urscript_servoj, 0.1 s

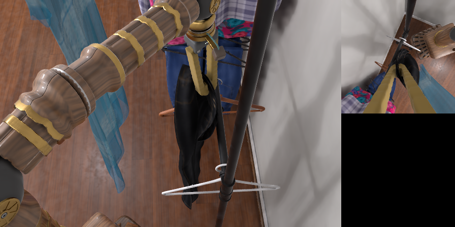R joints -4 -5 106 -4 76 -71, 574 17 1266, 7 -6 -100, -96 25 -8, 3. Camera 50 -354 2142, 38 37 -85, 65 -76 -5
servoj([-0.0679, -0.0917, 1.8469, -0.0678, 1.3239, -1.2313])
rq_move(250)

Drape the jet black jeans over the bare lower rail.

servoj([-0.0123, -0.0441, 1.7952, -0.0957, 1.3200, -1.2034])
rq_move(255)
